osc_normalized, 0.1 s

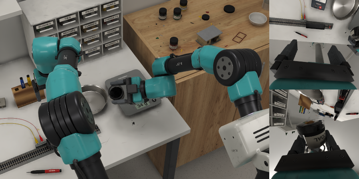R 728 18 167, 41 88 -24, -82 24 -51, 59. L 710 247 293, 0 0 -100, 0 -100 0, 94. Camera -318 391 1437, 61 -26 -75, -38 -92 1

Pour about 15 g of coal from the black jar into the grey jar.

[0.125, -0.098, -0.006, -0.063, -0.121, -0.017, -0.03, 0.000, 0.000, 0.000, 0.000, 0.000, 0.000, -1.00]
